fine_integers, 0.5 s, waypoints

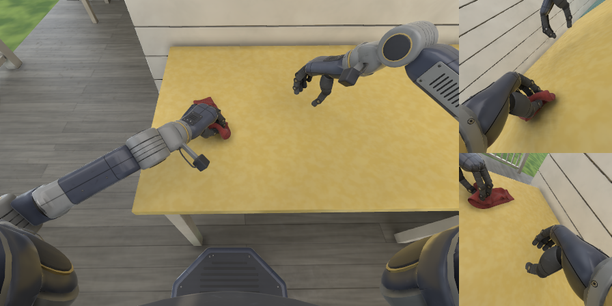R 544 -215 903, 5 5 -100, 76 65 7, 43, tips 15 18 125, 21 76 125, 4 76 126, -12 77 121, -28 78 109. L 490 38 828, 39 -28 -88, -72 50 -48, 5, tips 17 -40 123, 27 -59 126, 4 -60 126, -13 -54 123, -27 -55 109. Base. Head 0 58. Camera 102 0 1313, 53 0 -85, 0 -100 0
54429,-21481,90303,13000,28299,1032,4346,1496,1780,12453,2083,7606,12544,393,7647,12569,-1233,7657,12143,-2798,7834,10939,49001,3779,82773,-13156,25177,-6477,475,1736,-3979,12285,2654,-5920,12598,389,-5989,12576,-1303,-5444,12264,-2710,-5468,10918,0,0,0,0,10117

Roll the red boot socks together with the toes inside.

54411,-21464,90317,12999,28296,1033,4383,1509,1816,12454,2079,7599,12543,396,7591,12565,-1231,7689,12144,-2787,7680,10935,47998,3726,84416,-16522,24004,-4327,0,2149,-7897,9999,1954,-3543,11511,461,-4585,11921,-1243,-5222,12186,-2711,-5465,10919,-1,36,1,-22,10112
